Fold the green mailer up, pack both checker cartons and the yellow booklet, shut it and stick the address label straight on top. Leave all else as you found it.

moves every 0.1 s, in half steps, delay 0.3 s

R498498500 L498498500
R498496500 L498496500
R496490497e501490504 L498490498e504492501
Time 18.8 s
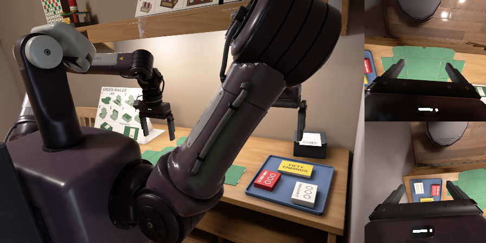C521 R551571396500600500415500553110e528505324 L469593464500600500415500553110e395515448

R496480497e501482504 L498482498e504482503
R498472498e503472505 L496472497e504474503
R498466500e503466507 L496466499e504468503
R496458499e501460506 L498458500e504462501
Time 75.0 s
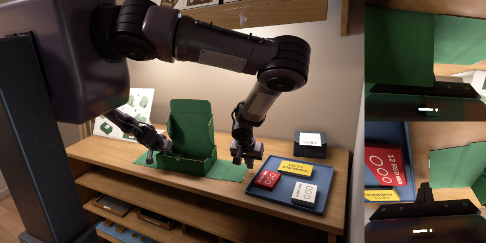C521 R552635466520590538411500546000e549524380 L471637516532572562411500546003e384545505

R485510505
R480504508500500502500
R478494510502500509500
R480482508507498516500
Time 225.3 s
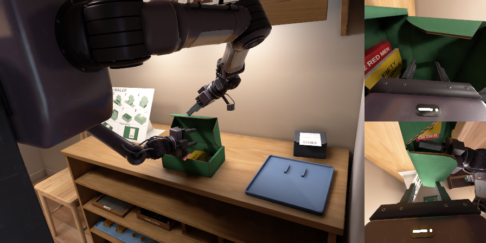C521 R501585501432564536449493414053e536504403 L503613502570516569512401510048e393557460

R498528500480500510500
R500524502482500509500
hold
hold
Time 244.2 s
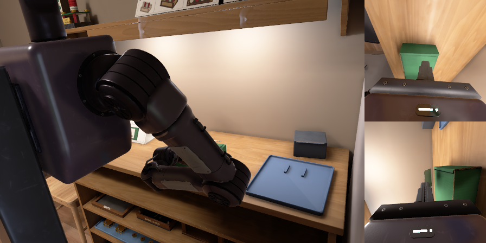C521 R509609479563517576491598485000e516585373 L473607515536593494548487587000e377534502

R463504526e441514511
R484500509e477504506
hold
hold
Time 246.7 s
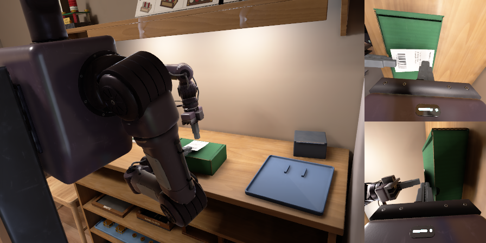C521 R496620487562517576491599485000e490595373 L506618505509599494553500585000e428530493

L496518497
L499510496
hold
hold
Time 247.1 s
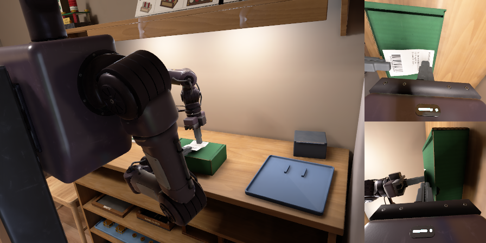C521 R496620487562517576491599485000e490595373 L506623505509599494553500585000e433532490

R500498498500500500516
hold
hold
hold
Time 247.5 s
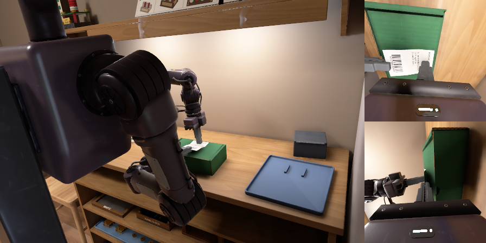C521 R496620487562517576491599485000e490595373 L506623505509599495553500585000e433532490

hold
hold
hold
hold
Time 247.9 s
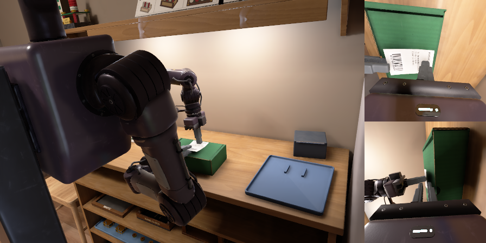C521 R496620487562517576491599485016e490595373 L506623505509599495553500585000e433532490

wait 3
R502500498
hold
hold
R500500500
R498500498
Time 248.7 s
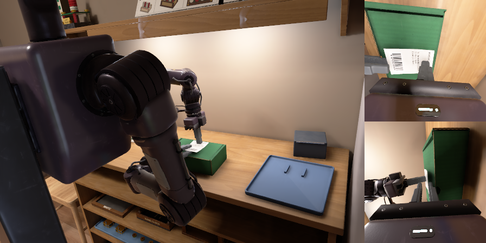C521 R496620487562517576491599485016e490595373 L506623505509599495553500585000e433532489

R491498484e491506484
R482496468e480510468
R483492458e480510457
R490488453500500500500e485506450
R506482444e492504435
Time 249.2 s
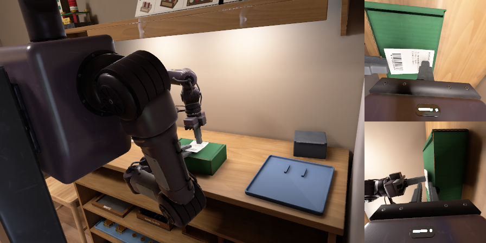C521 R495620486562517576491598485016e489595371 L506623505508600495553500585000e433532490

R526476438e511498429 L499508496
R552480441 L496498491
R573486449 L492490486
R580490452 L484490475
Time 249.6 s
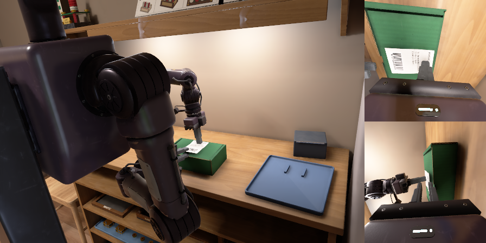C521 R493617476562518576491598485016e486597359 L506623505509599495553500585000e433533490

R580490452 L476494465
R580492452 L481508472
R580492454 L490516488
R568494464 L495502493
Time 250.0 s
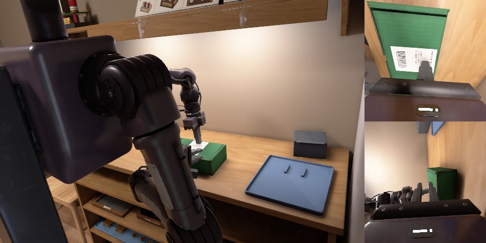C521 R508614464562518576491598485016e497593345 L505623503509599495553500585000e430532492

R552496473e541470477 L492488488
R527498485 L484488477
L476496467
L480510474
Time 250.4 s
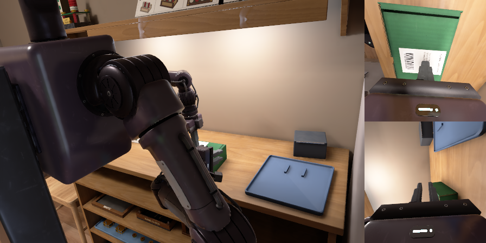C521 R525612454562517576491598485016e509585334 L502624499509599495553500585000e426533494

L490516488
L495502493
L494488489
L484488477
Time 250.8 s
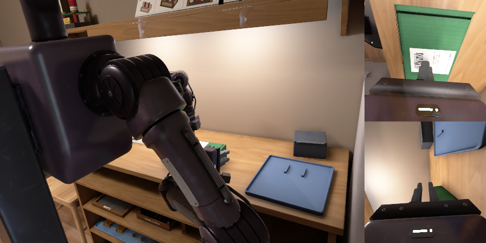C521 R529612452562517576491598485016e512583332 L499623494509599495553500585000e422534496

L476496467
L480510474
L492518488
L496514497
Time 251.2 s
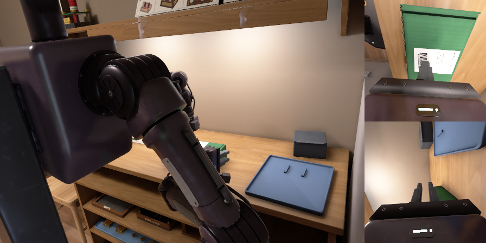C521 R529612452562517576491598485016e512583332 L498622491509599494553500585000e420534497

hold
hold
hold
hold
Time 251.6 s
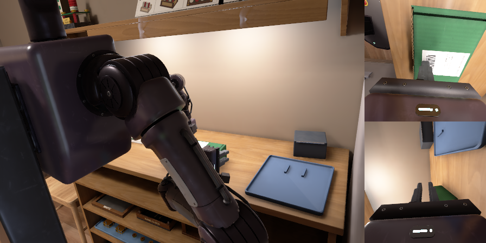C521 R529612452562517576491598485016e512583333 L495624487509599495553500585000e419535497

hold
R498498500
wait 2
R498500500500500500540 L498488500500500500540e500486502
R498500500500500500540 L494468501500500500540
R498498500500500500540 L476456510501498496540
R496496497500500500540 L452460517501498492540
R494496499500500500540 L432464528502498490540
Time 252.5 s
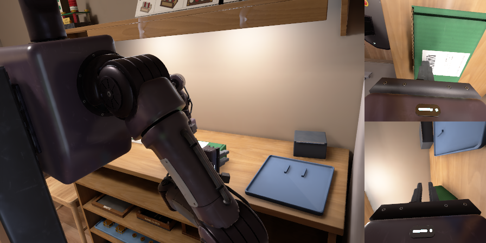C521 R529612452562517576491598485016e512583333 L495624487509599495553500585000e419534497

R496498499500500500530 L418470535504498489535
R498500500 L413474539504500489500
L414474537504500489500
L416472535504498489500
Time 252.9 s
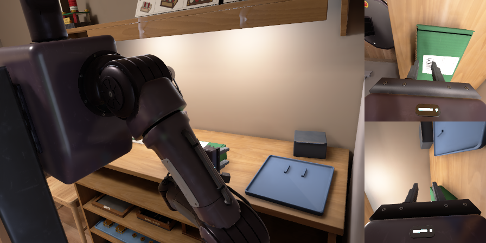C521 R529612452562518576491598485044e512583332 L486615491513599496552496585039e405530502

L414472535504498489500
L414472537504498489500e389480475
L416474535504498489500
L432478528504498491500
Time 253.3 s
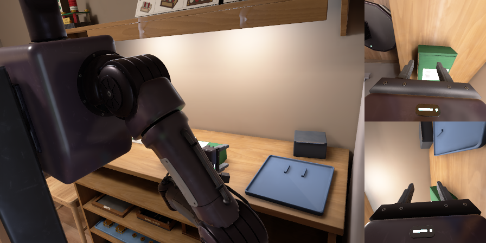C521 R528612452562518576491598485060e512583332 L467609500523597500550488586060e379528503

L451482521503500493500
L473492511
hold
hold
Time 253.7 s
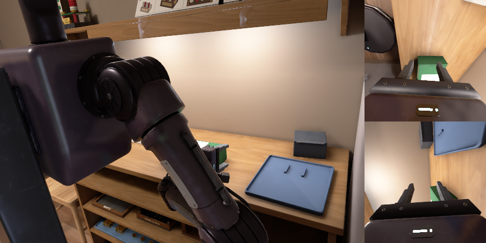C521 R528612453562518576491598485060e513584332 L449603508531595504548481586060e356525496

hold
hold
hold
R499498496
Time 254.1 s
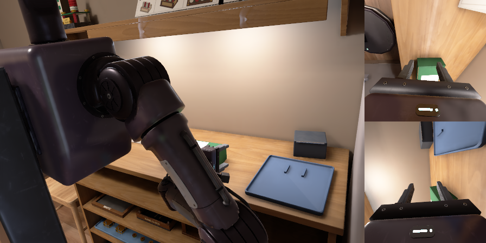C521 R528612453562518576491598485060e512584332 L446603510533594504548480585060e352525494

hold
hold
hold
hold
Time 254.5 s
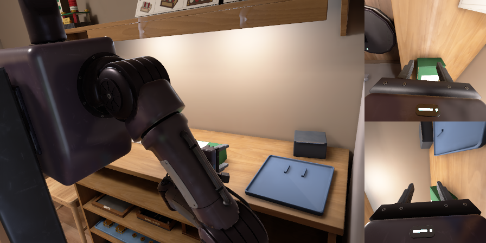C521 R528612452562518576491598485060e512584332 L446603510532595504548480586060e352525494

hold
hold
hold
hold
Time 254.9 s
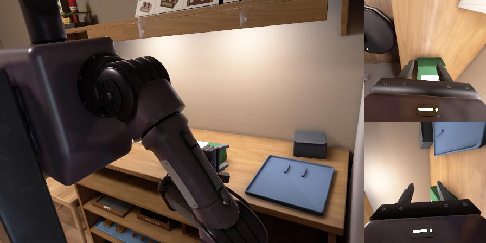C521 R528612452562518576491598485060e513584332 L446603510532595504548480586060e352525494

hold
hold
hold
hold
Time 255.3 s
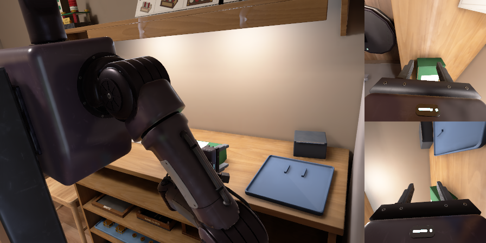C521 R528612452562518576491598485060e512584332 L446603510532595504548480586060e352525494

done
